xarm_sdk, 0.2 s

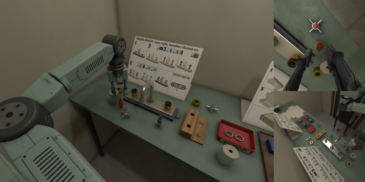R 604 370 102, 0 0 -100, -71 71 0, 37. Base. Head 31 40. Camera 229 44 523, 66 40 -64, 52 -86 0
arm.set_servo_cartesian([603.9, 370.4, 101.7, -179.7, -0.1, -134.9])
arm.set_gripper_position(259)
base.move(0.0, 0.0, 0.0)
head.move(31.2, 39.6)

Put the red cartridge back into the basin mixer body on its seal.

arm.set_servo_cartesian([604.0, 370.4, 85.6, -179.8, -0.1, -134.9])
base.move(0.1, 0.1, 0.0)
